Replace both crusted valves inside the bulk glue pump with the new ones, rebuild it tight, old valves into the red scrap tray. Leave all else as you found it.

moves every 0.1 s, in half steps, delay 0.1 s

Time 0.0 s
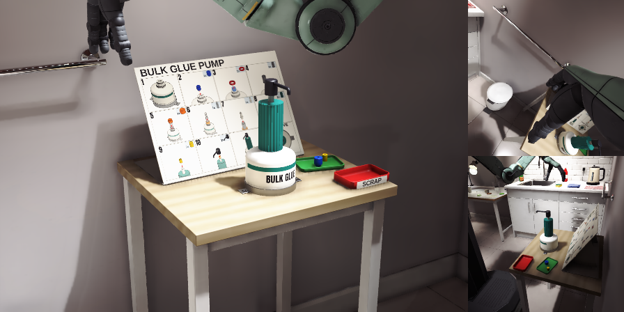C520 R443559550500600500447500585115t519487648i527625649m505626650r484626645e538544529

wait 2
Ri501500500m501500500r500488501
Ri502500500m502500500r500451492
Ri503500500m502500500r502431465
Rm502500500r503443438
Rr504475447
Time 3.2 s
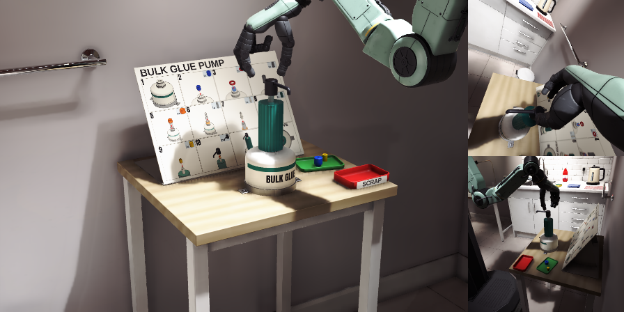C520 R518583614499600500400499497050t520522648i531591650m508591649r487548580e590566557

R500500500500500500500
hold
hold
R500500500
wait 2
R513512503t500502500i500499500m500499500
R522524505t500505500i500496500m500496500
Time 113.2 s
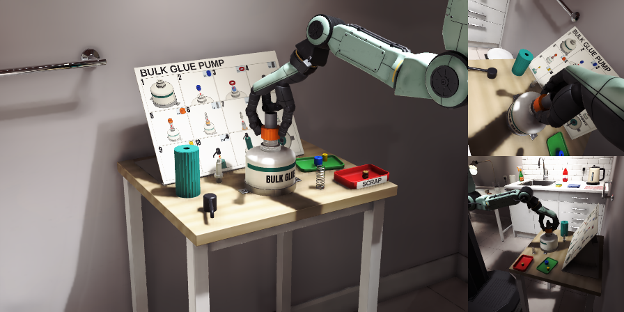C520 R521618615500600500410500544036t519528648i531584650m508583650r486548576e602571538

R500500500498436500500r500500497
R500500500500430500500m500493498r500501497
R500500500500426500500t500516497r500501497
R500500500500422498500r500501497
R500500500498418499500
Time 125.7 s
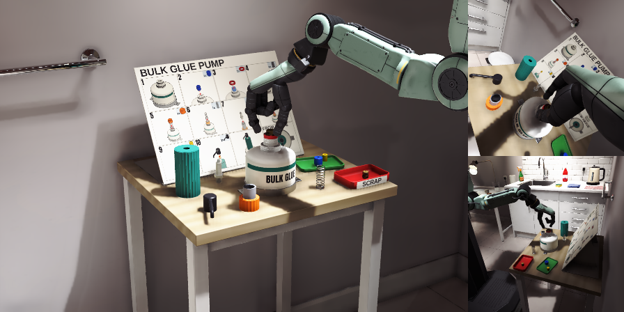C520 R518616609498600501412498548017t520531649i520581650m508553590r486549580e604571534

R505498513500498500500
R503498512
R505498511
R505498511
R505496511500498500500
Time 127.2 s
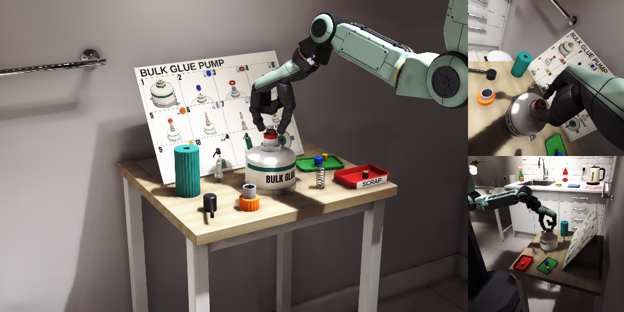C520 R521617616497600501411497546016t520531649i520580650m508553590r486549580e602571537

Rt500504500i501494500
Rt500504500i500495500
Ri500494500
Rt500501499i500497499
R500502500t500504499i501494498m500500499r500500499
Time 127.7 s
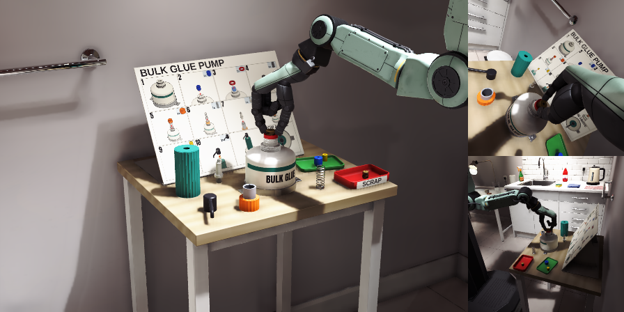C520 R521618616497600501411497546008t520536649i521574651m508553590r486549580e603571537

Rt501509498i502491497m500499496r500500496
Rt501511498i502490497
Rt501510497m500500496r500500496
Rt500510497i501489497m500500496r500500497
Rm500500496r500500497
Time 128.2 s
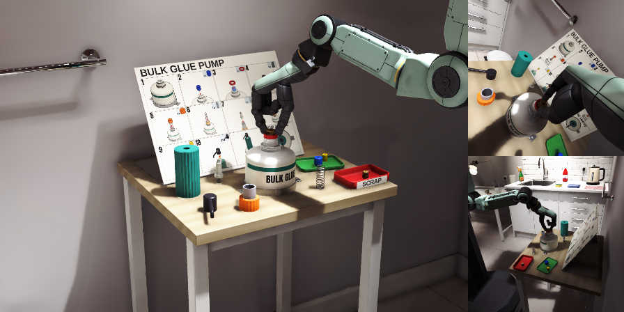C520 R521618616497600501411497546006t520537649i522573650m508552586r486549576e603571537

Rt501510498m500500496r500501497
hold
Rm500500496r500501497
hold
R500500500m500500497r500501497
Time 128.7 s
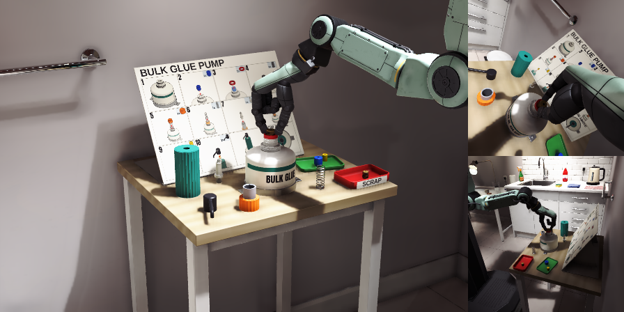C520 R521618616497600501411497546007t519537649i521572650m508553580r486550571e603571537

R500488500
R502472500m500501498r500501498
R511462501500498502500
R523462502
R550480504500498500500
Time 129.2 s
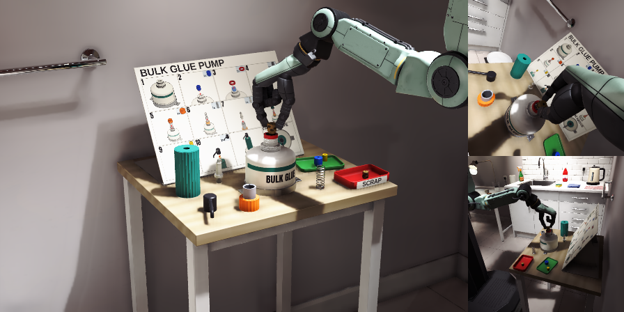C520 R522613616497600501411496546007t519537649i521572650m508553576r486551568e603571537

R576502507500496498500
R591520508500496498500
R593532507500496500500
R590542506500496500500
R588548506
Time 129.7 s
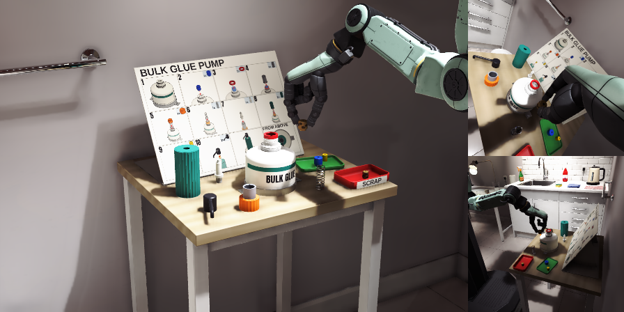C520 R542614618496600502410496543007t519537649i521572650m508554576r486551568e607571530

R587552509500498498500
R583556508500496498500
R574558506500496498500
R563558504
R542548504501498498500
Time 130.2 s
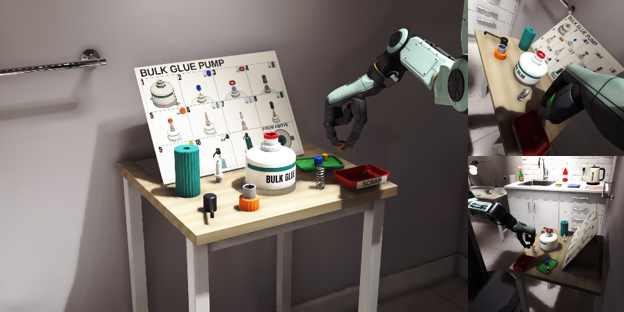C520 R566628619496600501408496540007t519537649i521572650m508554576r486551568e608571526

R521534503
R508518500
R502506500
hold
hold
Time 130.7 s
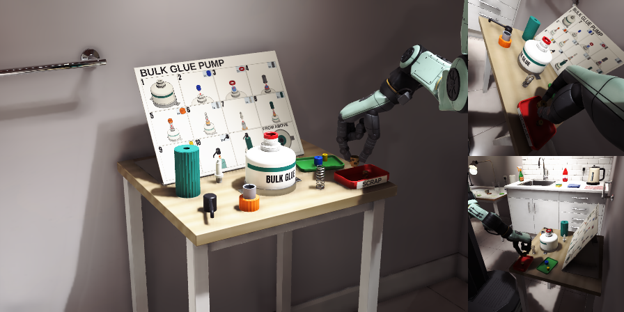C520 R572637620496600502408496539007t519537649i521572650m508554576r486551568e607571527

R498514499
R498528499
R500534498
R500534500
R500528500
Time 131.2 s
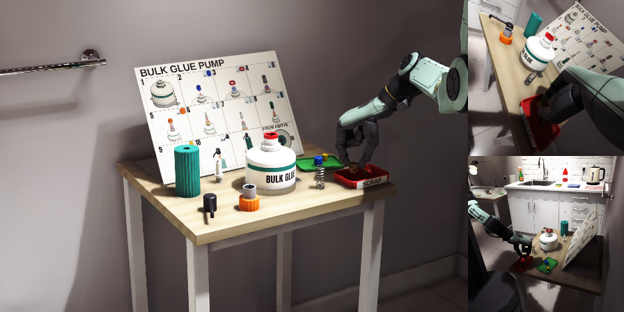C520 R572642620497600501408496539007t519537649i521572650m508554576r486551568e607571527

R500520500
R500510500
hold
hold
Rt501505499i501495499
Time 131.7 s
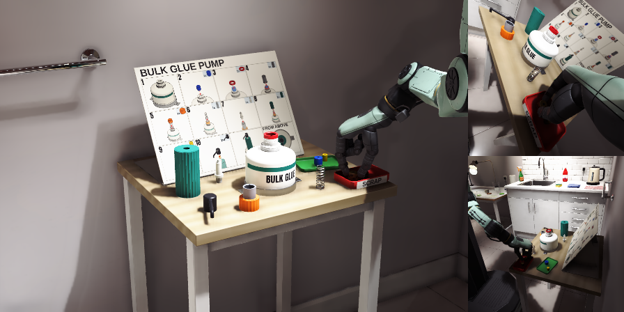C520 R572646620497600502408496539007t519537649i521572650m508554576r486551568e607571528

R500500500500502500500t500501500i500499500
Rt500499500i500501500
hold
Rt500499500i500501500
Rt500499500
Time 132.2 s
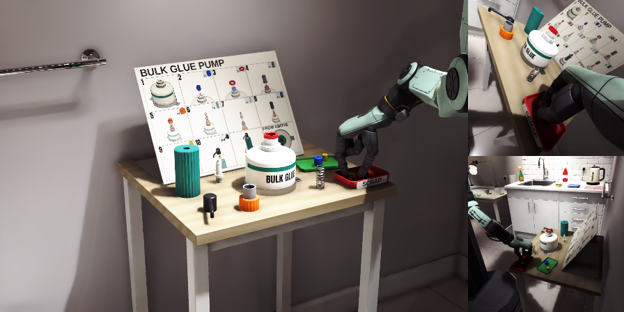C520 R572646620497600502408496540009t519535649i521574651m508554576r486551568e607571528

Rt500495500i499504500
R500492500500498500500t500496500
R500482500500500500500t500498500i499504500m500499503r500499503
R499474502500514500500t501502500m500500505r500498507
R495470505500528500500m500497507r500497508
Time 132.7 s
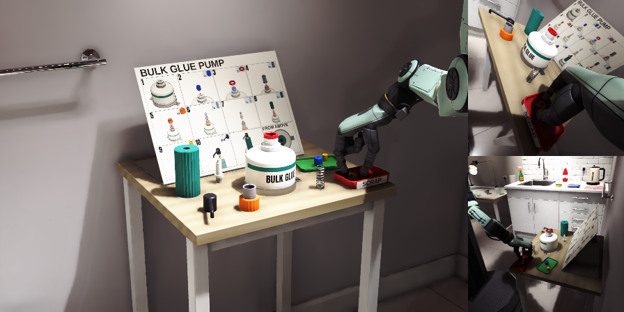C520 R572644620497600502408496539016t519531649i520578651m508553576r486551568e607571527

R490470511500530500500i500500499m499500508r500499507
R491476513500526500500r500499505
R494486510500514500500m500502504
R497496505500504500500m500500503
Rm500500503r500500501
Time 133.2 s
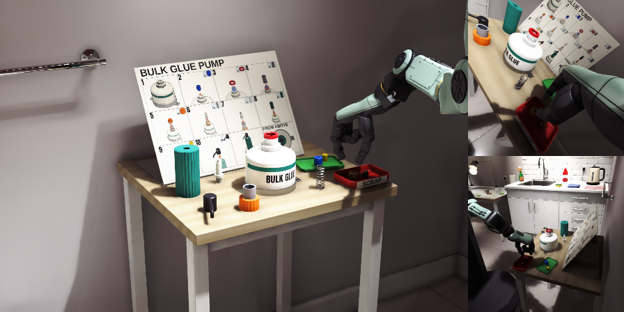C520 R570638622497600502419497559014t520533649i520580650m508553586r486548579e608571522

hold
hold
Rt499495501i500506502m500500506
Rt499481503i499521503m499502523
Rt500466501i506534501m498526549
Rt501462497i507534497m499560551
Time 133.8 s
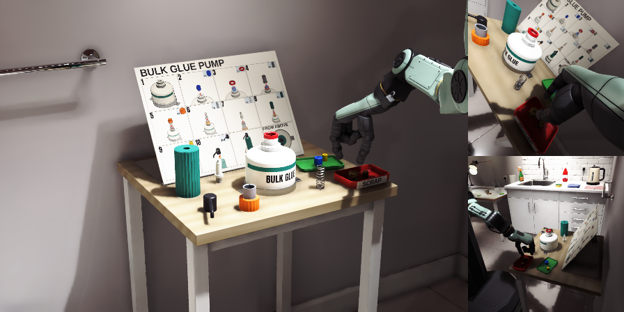C520 R570638622497600502419497559025t519526651i520589652m508552599r486548580e608571523

Rt501473496i507523496m501567532
Ri506511497m502541508
Ri504504499m502519500
hold
Rt500505501i501495501m500497500
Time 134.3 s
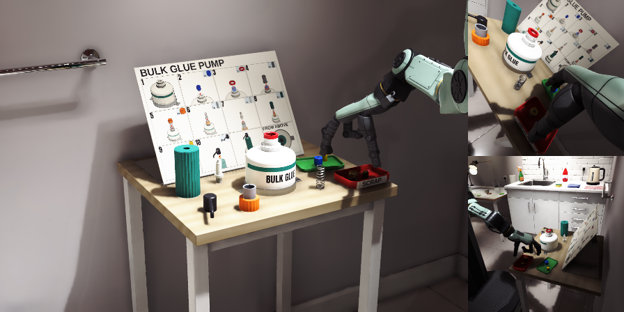C520 R570638622497600502419497559115t520487648i530625649m508622650r486548580e608571523

R499496502t500509501i500491501m500491500
R497494505t500511501i500490501m500488500
R496492507t499510500i500490500m500489500
R496492507t499510500i500490500m500489500
R494492508t500510500i500490500m500489500
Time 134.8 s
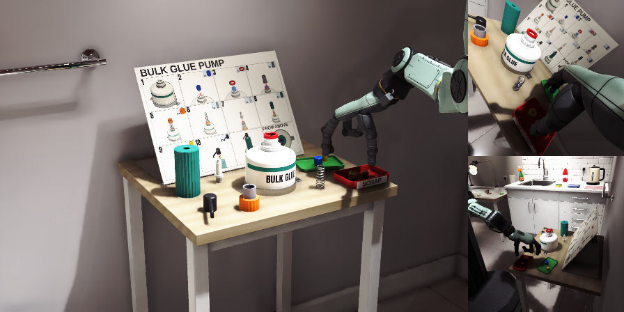C520 R569637623497600502419497559094t520500649i531613650m508612650r486548580e608571523

R494494508t500511500i500490500m500489500
R496494507t500511500i500490500m500490500
R496492507t500510500i500489500m500490500
R492492510t500509500i500489500m500490500
R489496515t500509500i500489500m500489500
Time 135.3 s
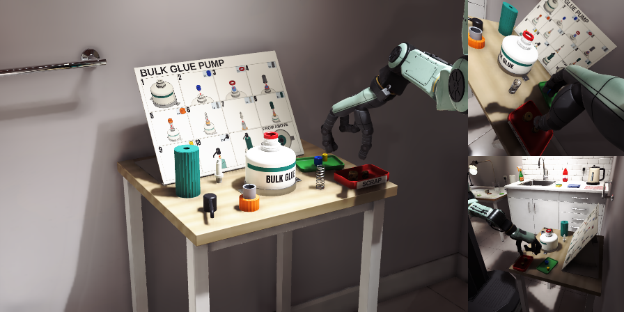C520 R568635625497600502419497559060t519516649i531596650m508594650r486548580e608571526

R488496518t500509500i500490500m500494500
R488496519t500510500i500494500m500495500
R487496520500500502500t500500499i500498500m500499500
R487496520t500503499i500496499m500495499r500500499
R487498520t500502500i500498500m500498500r501500500
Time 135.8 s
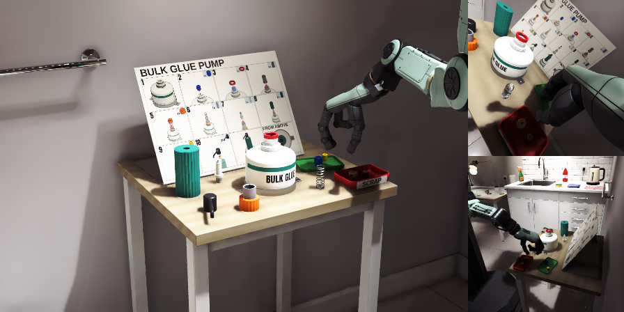C520 R564633630497600502419496559036t519528649i531583650m508583650r486548580e607571531

R487498522t500501500i500499500m500499500
R487498522t500505500i500497500m500498500r500501499
R487500520t500501500i500500499m500500501r499500500
R487502520502500501500t500502500i500499500m500499500
R488504518t500499500i500502500m500501500r500500501
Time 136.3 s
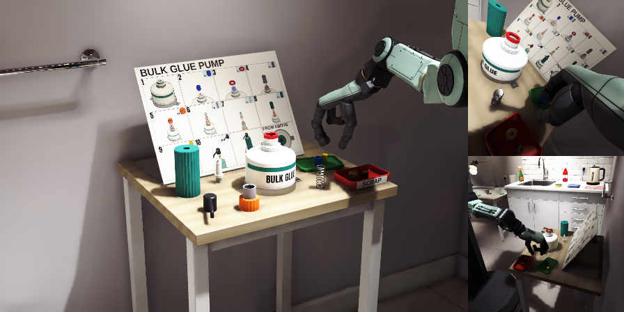C520 R561633636497600502419496559029t520532648i531579650m508580650r487549579e606571537

R488504518
R488506519
R488506519
R488506519
R488506518
